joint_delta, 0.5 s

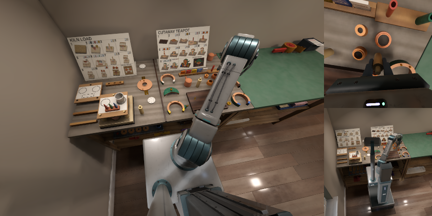R joints 37 50 -6 70 6 60 -59, 544 -414 894, 0 1 -100, 27 -96 -1, 25. Torso joints 497. Base. Camera -9 138 1493, 51 -9 -86, -17 -99 0

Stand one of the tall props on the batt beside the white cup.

R455382498568489549543490
